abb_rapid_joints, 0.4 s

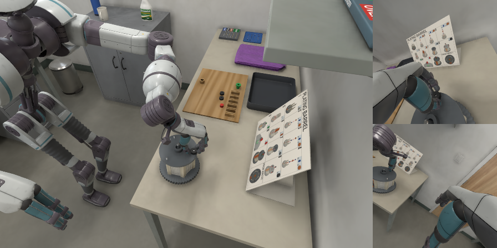R joints 26 66 35 129 72 -98 23, 515 -496 340, 0 0 -100, 100 0 0, 119, tips 21 -14 152, 30 130 154, 6 130 155. L joints 107 12 -86 88 44 -102 103, 796 -96 155, 0 -1 -100, -84 -54 0, 20, tips 22 -37 154, 34 -78 155, 9 -77 156. Torso joints 444. Base. Camera 915 -585 844, -20 65 -73, 96 27 -2
T_ROB_R: MoveAbsJ [26.3,65.7,35.5,128.8,72.3,-98.4,22.9], vmax, fine, tool0;
T_ROB_R: g_MoveTo 119.0;
T_ROB_R: Set_thumb [21.3,-13.6,151.9];
T_ROB_R: Set_index [30.0,129.6,153.6];
T_ROB_R: Set_middle [5.7,130.3,154.5];
T_ROB_L: MoveAbsJ [107.0,12.3,-85.5,88.0,44.5,-101.8,103.3], vmax, fine, tool0;
T_ROB_L: g_MoveTo 20.3;
T_ROB_L: Set_thumb [21.6,-36.8,153.8];
T_ROB_L: Set_index [34.2,-77.6,155.0];
T_ROB_L: Set_middle [9.4,-77.4,155.5];
Set_torso [443.9];
Set_base [0.0,0.0,0.0];

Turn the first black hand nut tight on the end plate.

T_ROB_R: MoveAbsJ [26.3,65.8,35.4,128.8,72.3,-98.4,22.9], vmax, fine, tool0;
T_ROB_R: Set_index [30.0,129.5,153.6];
T_ROB_R: Set_middle [5.7,130.2,154.5];
T_ROB_L: MoveAbsJ [106.9,12.8,-85.7,88.6,44.2,-100.5,101.7], vmax, fine, tool0;
T_ROB_L: g_MoveTo 2.2;
T_ROB_L: Set_thumb [25.6,-70.3,139.9];
T_ROB_L: Set_index [31.6,-62.2,148.7];
T_ROB_L: Set_middle [8.2,-61.7,146.7];
Set_base [0.0,-0.1,0.0];
